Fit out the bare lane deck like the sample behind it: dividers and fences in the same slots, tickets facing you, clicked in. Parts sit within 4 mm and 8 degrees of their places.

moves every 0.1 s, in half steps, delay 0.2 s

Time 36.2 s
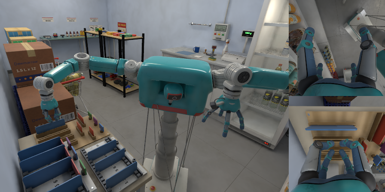C526 R375641443500600500600500491022t500482623i518500623m500517623r482500623e404577508 L585604388500600501404500528126t500573623i573500623m500427623r427500623e655562404

R487496505
hold
hold
hold
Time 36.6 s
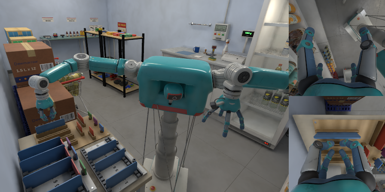C526 R369641445500600500600500492022t500482623i518500623m500517623r482500623e404577507 L585603388500600501404500528126t500573623i573500623m500427623r427500623e655562404

hold
R497504506
R495514509
R495528511
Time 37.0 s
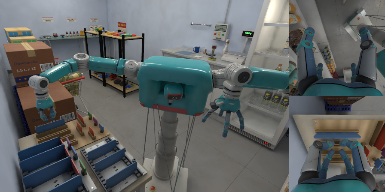C526 R369641445500600500600500492022t500482623i518500623m500517623r482500623e404577507 L585604388500600501404500528126t500573623i573500623m500427623r427500623e655562404

R495540511
R497540509
R499534504t500504500i496500500m500495500r505500500
R500524503499502501500t500505500i495500500m500494500r506500500
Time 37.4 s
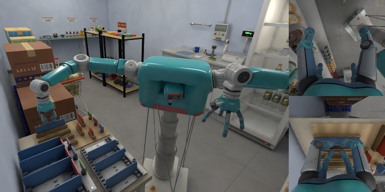C526 R368647447500600500600500492022t500482623i518500623m500517623r482500623e404579507 L585604388500600501404500528126t500573623i573500623m500427623r427500623e655562404

R500518503t500505500
Rt500505500i495500500m500494499r506500499
R500502500t500505500i495500500m500494499r506500499
R501498501t500505500i495500500m500494500r506500500
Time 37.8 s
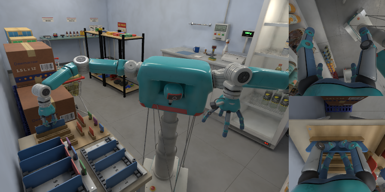C526 R368654447500600500600500491012t500487623i514500623m500513624r487500624e404581507 L585604388500600501404500528126t500573623i573500623m500427623r427500623e655562404

R501496501t500499500i494500500m500499500r501500500
R500486503t500506497i492500496m500492496r508500496
R501474501t500516489i479500485m500478484r522500484
R500456500t500524483i469500473m500468473r532500473
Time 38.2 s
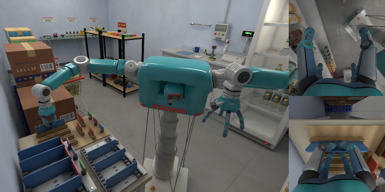C526 R368654447500600500600500491008t500489624i511500624m500510624r490500624e404582507 L585604388500600501404500528126t500573623i573500623m500427623r427500623e655562404

R500440500t500524482i468500471m500467470r533500471
R513432498r532500472
R528434494
R553448485
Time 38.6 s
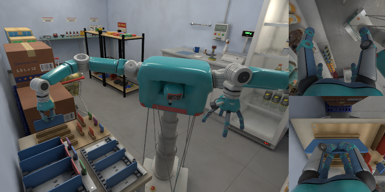C526 R368644447500600500600500491003t500492622i508500622m500508622r492500622e404578508 L585604388500600501404500528126t500573623i573500623m500427623r427500623e655562404

R579466475
R594482471
R602492468e501492493
R607496466e501494484
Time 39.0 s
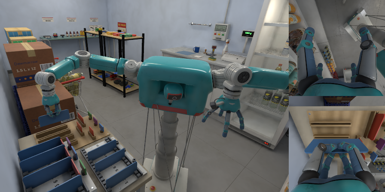C526 R382635443499600500600501491003t500492622i508500622m500508622r492500622e405573511 L585604388500600501404500528126t500573623i573500623m500427623r427500623e655562404

R607498466500500497500
R605498468
R605496468
R605496465
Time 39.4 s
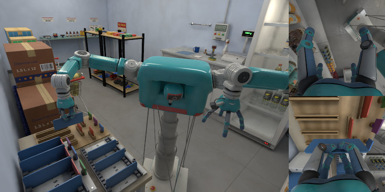C526 R405635435500600500600500491003t500492622i508500622m500508622r492500622e405573508 L585604388500600501404500528126t500573623i573500623m500427623r427500623e655562404

R602498459
R598498452
R589498450
R572508453
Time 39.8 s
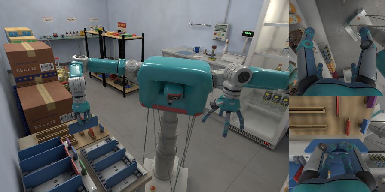C526 R428635426500600500600500491003t500492622i508500622m500508622r492500622e405577497 L585603388500600501404500528126t500573623i573500623m500427623r427500623e655562404

R553524462
R533544474
R519558485e509526476
R511548494
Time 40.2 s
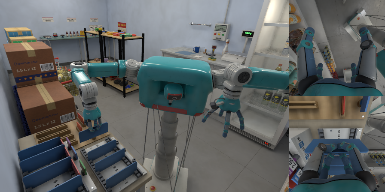C526 R442639416500600500600500491003t500492622i508500622m500508622r492500622e409582481 L585604388500600501404500528126t500573623i573500623m500427623r427500623e655562404

R503528500
R501514501
Rt500522484m499467470
hold
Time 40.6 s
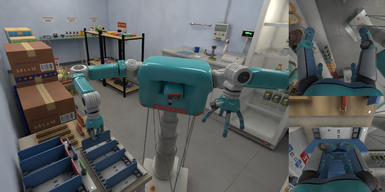C526 R444648415501600500600499491003t500492622i508500622m500508622r492500622e410587478 L585604388500600501404500528126t500573623i573500623m500427623r427500623e655562404

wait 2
R500502503500498497500
R501506501501498496500
R501506501
R501506501
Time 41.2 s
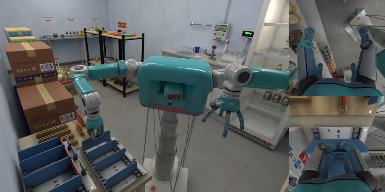C526 R444649415501600500600499491003t500492622i508500622m500508622r492500622e410588478 L585604388500600501404500528126t500573623i573500623m500427623r427500623e655562404

R500510503
R500512503
R500512500
R501514501
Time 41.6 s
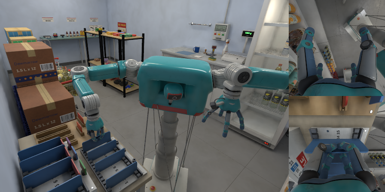C526 R444651415503600500600498492003t500492622i508500622m500508622r492500622e410589478 L585604388500600501404500528126t500573623i573500623m500427623r427500623e655562404

R502512504
R500506503
hold
hold
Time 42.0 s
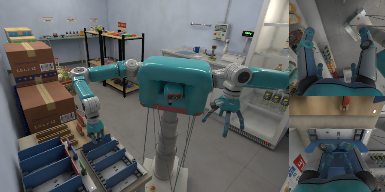C526 R444655414503600500600497492003t500492622i508500622m500508622r492500622e410591478 L585604388500600501404500528126t500573623i573500623m500427623r427500623e655562404

hold
Rt500511493i482501488m499481487r518501488
R500498503t500499500i499500500m500499500r501500500
Rt500498500i501500500m500501500r499500500
R500496500t500498500i503500500m500503500r497500500
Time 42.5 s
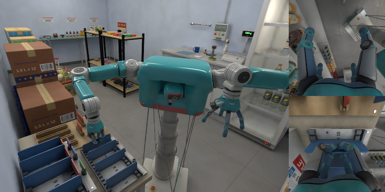C526 R444655415502600500600498492003t500492622i508500622m500508622r492500622e410591478 L585604388500600501404500528126t500573623i573500623m500427623r427500623e655562404

R500486500t500497499i503500499m500503499r497500499
R501474501t500494500i506500500m500507500r493500500
R500454503t500493500i507500500m500508500r492500500
R496442507t500495501r494500501
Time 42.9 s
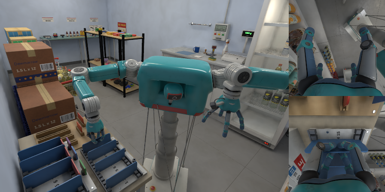C526 R444653414503600500600498492010t500488622i512500622m500511622r489500622e410590478 L585604388500600501404500528126t500573623i573500623m500427623r427500623e655562404

R485450519500506500500i503500501m500503501r497500501
R473466535500514500500
R456482555500534500500
R445494569500552500500
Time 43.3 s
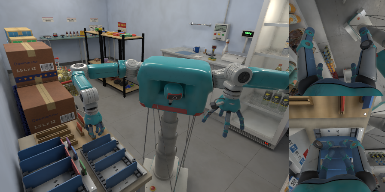C526 R442643417502600500599498488023t500482623i518500623m500518623r482500623e409585480 L585604388500600501404500528126t500573623i573500623m500427623r427500623e655562404

R441500576501562501500
R440500578501566501500
R440500578501566501500
R440500578501566501500
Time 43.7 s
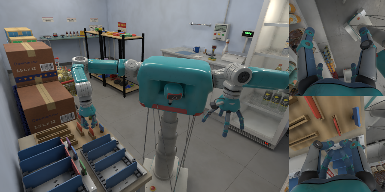C526 R430642432502600500587498450023t500482623i518500623m500518624r482500623e405579497 L585604388500600501404500528126t500573623i573500623m500427623r427500623e655562404

R438500577500566500500
R438500577501566499500
R438500577503564500500
R440502575501564501500
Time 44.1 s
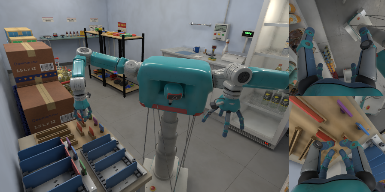C526 R416643449501600499551499414023t500482623i518500623m500518624r482500623e406570516 L585604388500600501404500528126t500573623i573500623m500427623r427500623e655562404

R444502571501560501500
R452500562501552501500
R466498542500536500500
R478498526500522500500
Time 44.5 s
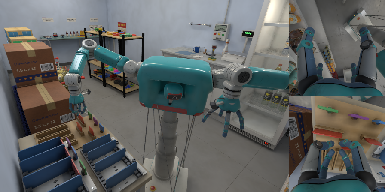C526 R403643465500600500506500400023t500482623i518500623m500518624r482500623e411559529 L585603388500600501404500528126t500573623i573500623m500427623r427500623e655562404

R490498513501510501500
hold
R501498501500500500500
hold
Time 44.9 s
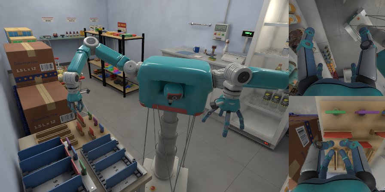C526 R399643470500600500491500400023t500482623i518500623m500518624r482500623e414556532 L585604388500600501404500529126t500573623i573500623m500427623r427500623e655562404

hold
R504504504
R509514505
R513526507
R516536510
R510538507
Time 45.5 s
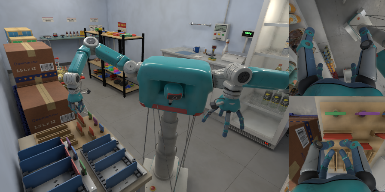C526 R400645471500600500491500400023t500482623i518500623m500518624r482500623e414556532 L585604388500600501404500528126t500573623i573500623m500427623r427500623e655562404

R506534503t500504500i495500500m500495500r504500500
R503526500i494500500m500494500r505500500
R501518501t500505500r505500500
R501508501t500505500i494500499m500494499r506500499
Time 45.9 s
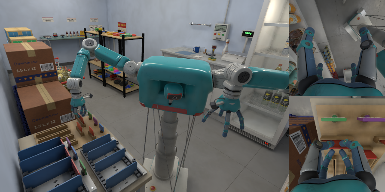C526 R403653472500600500491500400022t500483623i517500624m500517624r483500623e412559531 L585604388500600501404500528126t500573623i573500623m500427623r427500623e655562404

Rt500505500i494500499m500494499r506500499
Rt500505500i494500500m500494500r505500500
R499496501t500502500i499500500m500499500r501500500
R499488501t500509494i485500491m500485491r514500492
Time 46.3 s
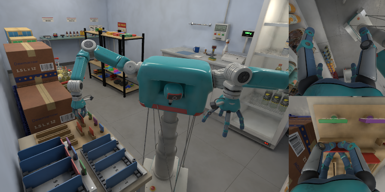C526 R403656472500600500491500400009t500489623i511500623m500511623r489500623e411560530 L585604388500600501404500528126t500573623i573500623m500427623r427500623e655562404

R500478500t500518487i473500479m500473479r526500480
R501460501t500524481i466500469m500466469r533500470
R501446501t500522483i468500471r531500472
R507436496t500521484m500468471r531500473e515484519
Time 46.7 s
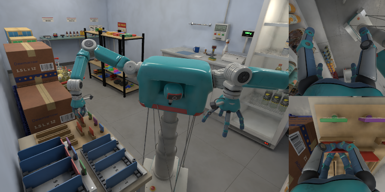C526 R402654472500600500491500400004t500492622i508500623m500509623r491500622e412559530 L585604388500600501404500528126t500573623i573500623m500427623r427500623e655562404

R515434487
R530444474t500520485
R547458456
R562476440
